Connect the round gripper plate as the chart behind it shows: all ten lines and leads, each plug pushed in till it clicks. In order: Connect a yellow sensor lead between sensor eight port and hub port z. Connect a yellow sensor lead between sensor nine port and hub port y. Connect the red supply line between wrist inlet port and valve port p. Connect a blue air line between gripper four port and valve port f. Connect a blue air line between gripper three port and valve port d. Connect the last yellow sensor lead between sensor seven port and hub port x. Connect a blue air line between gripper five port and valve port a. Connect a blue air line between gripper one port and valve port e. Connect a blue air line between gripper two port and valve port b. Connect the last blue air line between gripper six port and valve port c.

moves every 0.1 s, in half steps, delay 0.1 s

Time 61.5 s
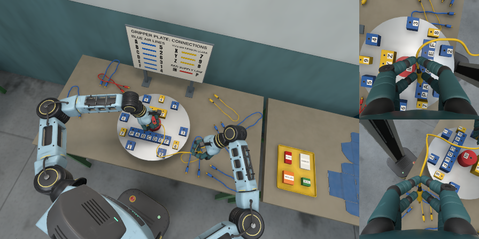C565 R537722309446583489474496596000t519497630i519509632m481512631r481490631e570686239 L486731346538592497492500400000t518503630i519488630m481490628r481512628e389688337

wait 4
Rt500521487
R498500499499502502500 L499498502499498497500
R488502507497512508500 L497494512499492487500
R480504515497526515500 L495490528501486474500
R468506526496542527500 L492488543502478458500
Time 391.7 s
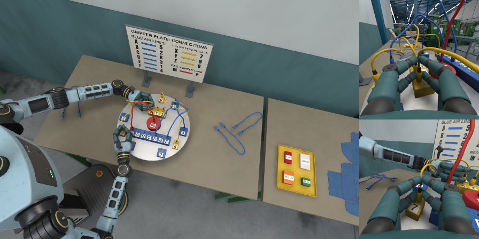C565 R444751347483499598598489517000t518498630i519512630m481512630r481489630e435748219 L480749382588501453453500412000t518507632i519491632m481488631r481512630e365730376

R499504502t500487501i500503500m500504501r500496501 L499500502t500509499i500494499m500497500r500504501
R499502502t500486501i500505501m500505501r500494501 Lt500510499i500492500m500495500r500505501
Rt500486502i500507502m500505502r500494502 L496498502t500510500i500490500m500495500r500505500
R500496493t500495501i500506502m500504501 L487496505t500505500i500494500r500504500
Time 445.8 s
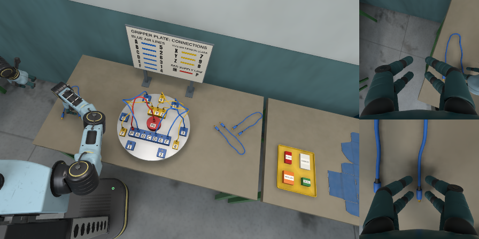C565 R367785388500600500595500530023t518480631i519520631m481520631r481481631e421714335 L317737402486595527599513505022t518519631i519481631m481480631r481520631e279691326

R502512497
hold
hold
Rr500499501 L503500499
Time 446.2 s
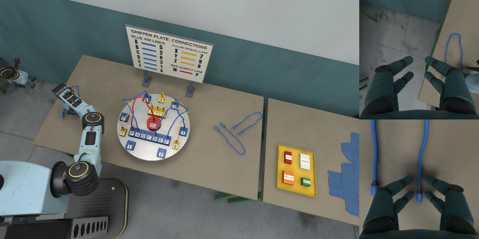C565 R367785388500600500595500530023t518480631i519520631m481520631r481481631e421714335 L317737402486595527599513505022t518519631i519481631m481480631r481520631e279691326

Rt500504500i500496500m500496500r500504500
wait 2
Rt500504500i500496500m500496500r500504500
Rt500504500i500496500m500496500r500504500
Ri500496500
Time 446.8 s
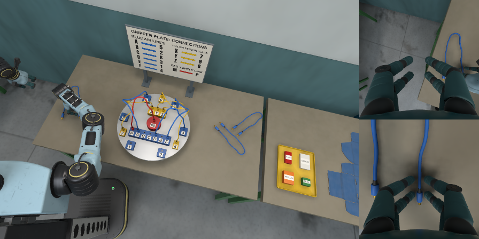C565 R367785388500600500595500530015t518485631i519516631m481518631r481485631e421714335 L317737402486595527599513505022t518519631i519481631m481480631r481520631e279691326

Rt500504500i500496500m500501500r500498500
Rt500504500i500496500
Ri500496500
Rt500504501i500501501r500498501
Rt500504501r500498501
hold
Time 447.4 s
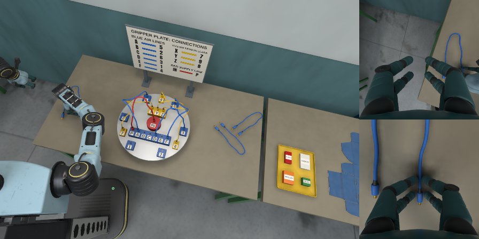C565 R367785387500600501595500530007t518491631i519514631m481518630r481484631e421714335 L317737402486595527599513505022t518519631i519481631m481480631r481520631e279691326

Rt500505500i500501500
Rt500505498i500492497m500493498r500507498
Rt500513493i500479490m500480492r500520491
Rt500519488i500468482m500469484r500532483
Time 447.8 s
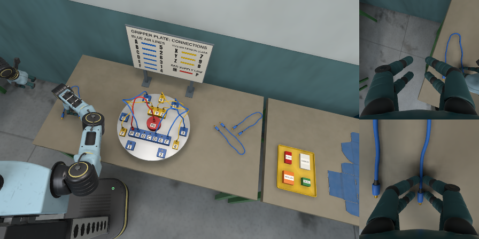C565 R367786388500600501595500530002t518494630i519513630m481514629r481488629e421714335 L317737402486595527599513505022t518519631i519481631m481480631r481520631e279691326

Rt500520487i500467480m500471483r500529482
Rt500520488r500528483
Ri500468481m500472484
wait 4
R507492497498502503500 L511522491493496496500
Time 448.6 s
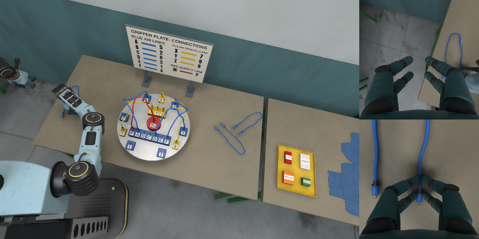C565 R367786388500600501595500530001t518494630i519512630m481512629r481490629e421714335 L317737402486595527599513505022t518519631i519481631m481480631r481520631e279691326

R508476498499502509500 L523546480484494492500
R509458497501504527500 L547570467476494486500
R512446496502504547500e603510498 L568578454473498486500
R517450492502508564500e623522482 L582574447476502486500
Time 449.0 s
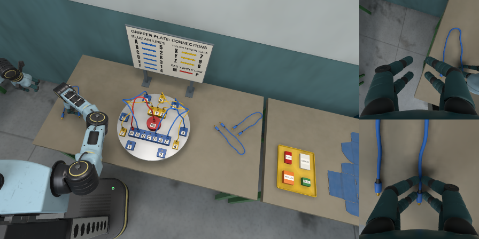C565 R367781388490600501595509529001t518494630i519511630m481512629r481490629e432715336 L322746398491598517599508507022t518519631i519481631m481480631r481520631e282696327

R522458493501510573500 L588568449479506488500
R522468493502514576500 L588572453482510490500
R522474496503516574500 L582582457484510492500
R517482497501514559500 L564584466487508494500
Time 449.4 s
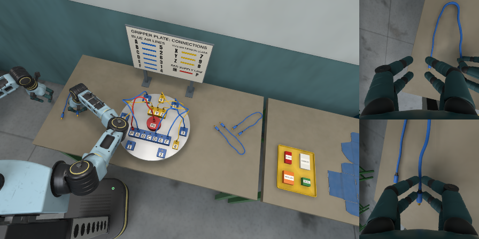C565 R370774387450587504585548523001t518494630i519511630m481512629r481490629e452722328 L337759390498600505600502503022t518519631i519481631m481480631r481520631e290703329

R513488499502510540500 L543580476e535534502
R506492499500506522500 L522562486e522522500
L507542493499502497500
L501522496
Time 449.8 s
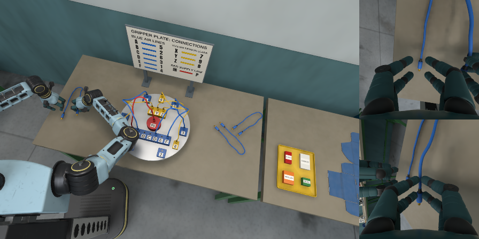C565 R371772387432573508573566519001t518494630i519511630m481512629r481490629e457726323 L345772386499600500600501500022t518519631i519481631m481480631r481520631e294707329

hold
R499498497502500501500
hold
hold
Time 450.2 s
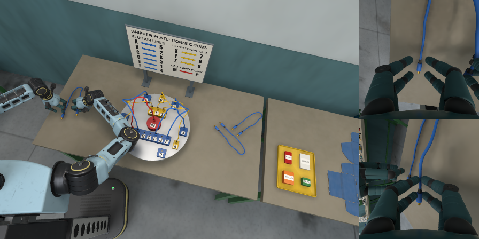C565 R371772387432572509572566519001t518494630i519511630m481512629r481490629e457726323 L345774386500600500600500499022t518519631i519481631m481480631r481520631e294708329

hold
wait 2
R498500499 L498500499
hold
hold
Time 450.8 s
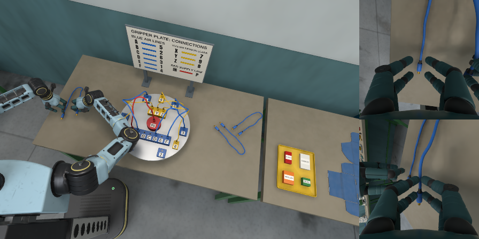C565 R371772387431572509572566519001t518494630i519511630m481512629r481490629e457726323 L345774386500600500600500499022t518519631i519481631m481480631r481520631e294708329

R499498497
hold
hold
L502516494502510501500
L503536492502518501500
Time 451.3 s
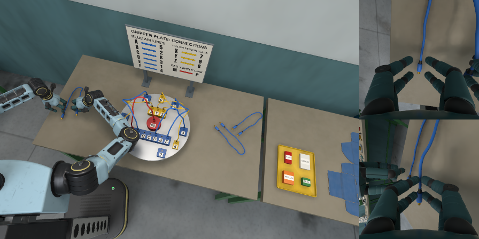C565 R371772387431572509572566519001t518493630i519511630m481512629r481490629e457726323 L345775386500600500600500498022t518519631i519481631m481480631r481520631e294708329

L504552493502520501500
L503556495500514500500
L502548497
L501536496
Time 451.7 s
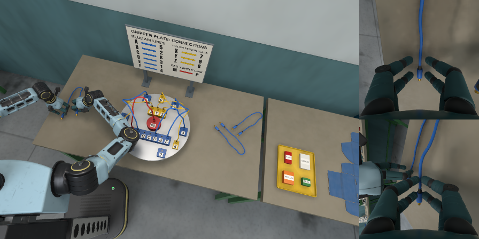C565 R371772387431572509572566519001t518493630i519511630m481512629r481490629e457726323 L346784385500600500599500488022t518519631i519481631m481480631r481520631e297712328

L499520497
L498512496
hold
hold
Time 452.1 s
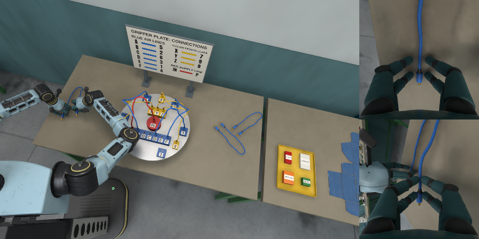C565 R371772387431572509572566519001t518493630i519511630m481512629r481490629e457726323 L346785385500600500599500488022t518519631i519480631m481480631r481519631e297713328

Lt500498501i500503501m500502501r500498501
Lt500496500i500504500m500504500r500496500
hold
Lt500494500i500505500m500505500r500495500
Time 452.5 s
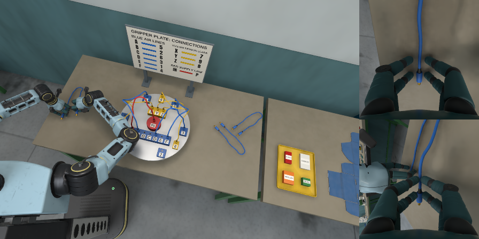C565 R371772387431572509572566519001t518493630i519511630m481512629r481490629e457726323 L346785385500600500599500488018t518516631i519482631m481481631r481518631e297713328

Lt500495500i500505500
Lt500495500m500504500
Lt500495500i500505500m500505500r500495500
Lt500495500i500505500
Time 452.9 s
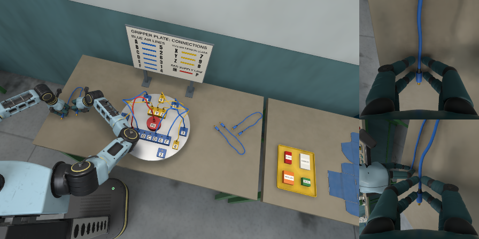C565 R371772387431572509572566519001t518493630i519511630m481512629r481490629e457726323 L346785385500600500599500488008t518511631i519486631m481485631r481516631e297713328

Lt500495500i500505500m500504500r500495500
Lt500495500i500505500m500499500r500495500
Lt500495500i500505500r500501500
Lt500494500i500506500r500501500
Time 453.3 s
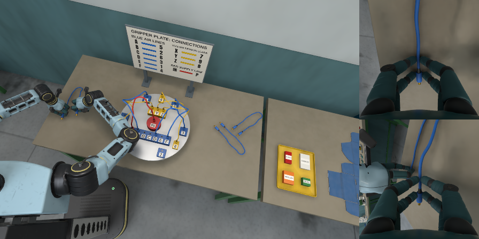C565 R371772387431572509572566519001t518493630i519511630m481512629r481490629e457726323 L346785385500600501599500488004t518508632i519488632m481485631r481513631e297713328

Lt500493500m500501500
Lt500492496i500512495m500510496r500489496
Lt500483490i500526486m500524489r500475488
Lt500475484i500537476m500533480r500465479
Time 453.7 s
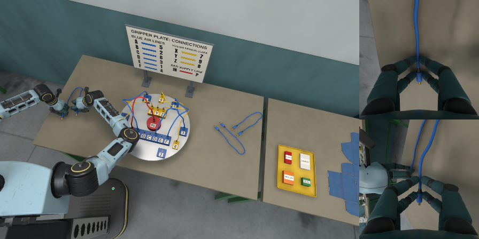C565 R371772387431572509572566519001t518493630i519511630m481512629r481490629e457726323 L346785385501600501599500488003t518508632i519488632m481488630r481511631e297713328

Li500537476m500533480r500466479
hold
hold
R499490502 L495504497
R501476503499498497500 L495494497
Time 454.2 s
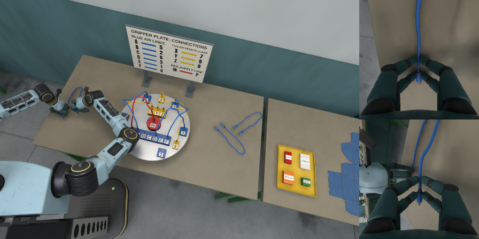C565 R371772387431572509572566519001t518493630i519511630m481512629r481490629e457726323 L346785385501600501599500488002t518508632i519489632m481488630r481510630e297713328

R506454509501496496500 L497480498499500502500
R512430511502492494500 L497466498
R521402519502488489500 L499458497
R526384525503486488500 L499456494
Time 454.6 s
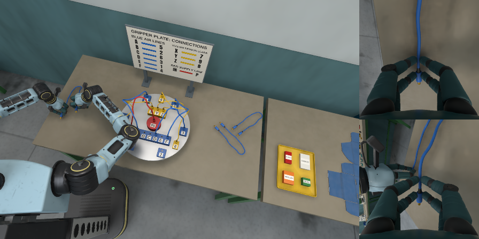C565 R373761389434575507574563522001t518493630i519511630m481512629r481490629e458721326 L345781385500600501599500488002t518508632i519489632m481488630r481510630e295711328

R532372531504484483500 L498452496502502501500e490474508
R534368535504482483500 L492444497503504499500
R534366535505480482500e476416546 L488432497506506499500
R535366534507482483500e474414542 L483416496508508498500
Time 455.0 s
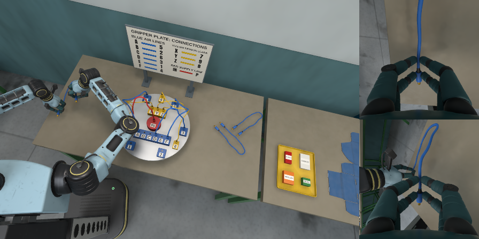C565 R379739395441581502577555532001t518493630i519510630m481512629r481490629e456709333 L345771385500600503599500486002t518508632i519489632m481488630r481510630e291706329

R539368529511486481500e480414533 L480396494511510498500
R540372520513490480500e487420523 L476380493514512497500
R540382513519494479500 L476368493514512497500
R540394505522498481500 L476362493515514496500
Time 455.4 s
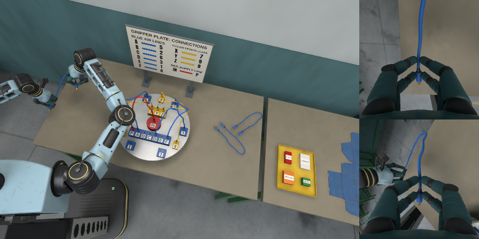C565 R387717400450587505580543541001t518493630i519510630m481512629r481490629e455695338 L341751385502599511598500480002t518508632i519489632m481488630r481510630e282699327

R540408498527504482500 L480358494517514497500
R540418491530508481500 L484356492518514495500
R540426484532510481500 L493354488518514495500e478444493
R540432477534512482500e544470482 L499356487519514494500
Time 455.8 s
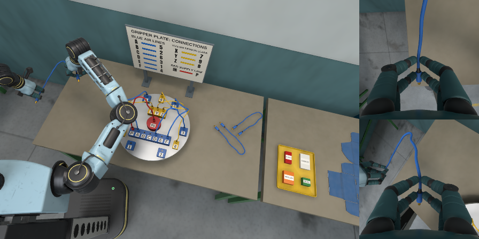C565 R394701400461589522586526544001t518493630i519510630m481512629r481490629e460688336 L338726384507597522596500471003t518508632i519489632m481488630r481510630e276690325

R539440471537514481500e547476477 L506358487519512494500
R537448467538514483500 L511364488519512494500
R529462469535512485500 L513386487516510494500
R522474474527510489500 L511412491513508495500
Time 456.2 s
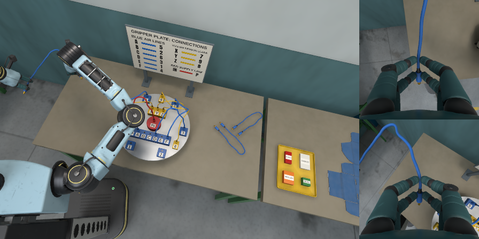C565 R401692395473585545591507541001t518493630i519510630m481513629r481490629e468685332 L340703382512594532593500464003t518508632i519489632m481488630r481510630e275680324

R513486485514506493500 L509446494
R506494492
R501498496501500498500
hold
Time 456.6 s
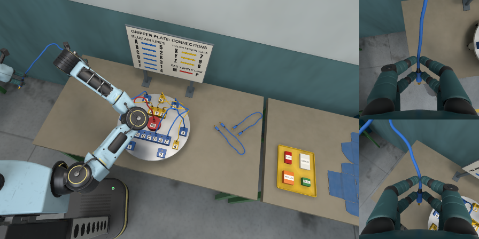C565 R402690394477583551592502539001t518493630i519510630m481513629r481490629e470684330 L341696382514593535593500463003t518508632i519489632m481488630r481510630e275678324

hold
hold
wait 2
B499500499
B496502491
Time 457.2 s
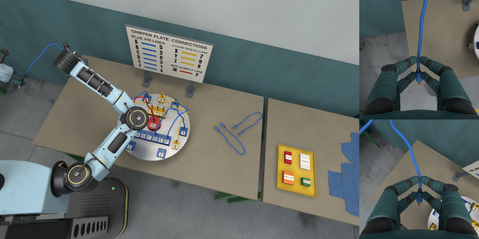C565 R402690393477583551592502539001t518493630i519510630m481513629r481490629e470684330 L341696382514593535593500463002t518508632i519489632m481488630r481510630e276678324

B490504477
B484507463
B479509452
B474511442
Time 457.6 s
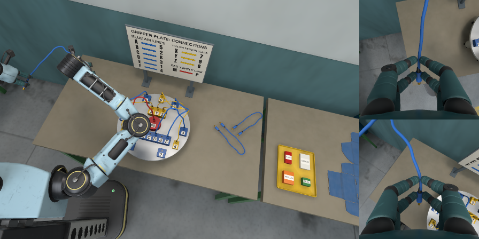C565 R412690386481583553595502531001t518493630i519510630m481513629r481490629e475684313 L350696379517593533589500455002t518508632i519489632m481488630r481510630e281678327

B471512434
B470514429
B469515428
B469514429
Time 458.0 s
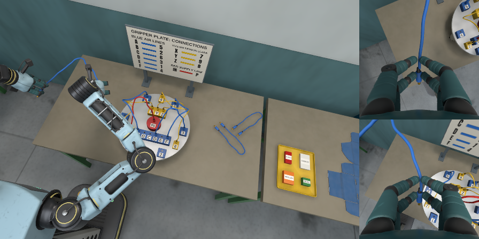C565 R433690362492583556599502511001t518493630i519510630m481513629r481490629e480684277 L371696368524593529578500438002t518508632i519489632m481488630r481510630e293678332

B471513433
B474511440
B478509450
B483507461
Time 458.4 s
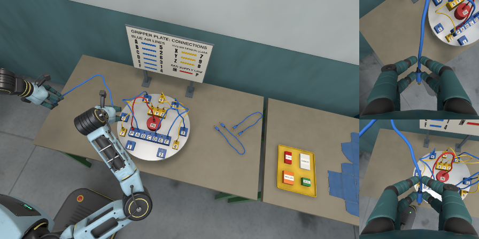C565 R448690335504583556600502491001t518493630i519510630m481513629r481490629e478684245 L388696353529593524564500424002t518508632i519489632m481488630r481510630e304678333

B489505474
B495502488
hold
hold
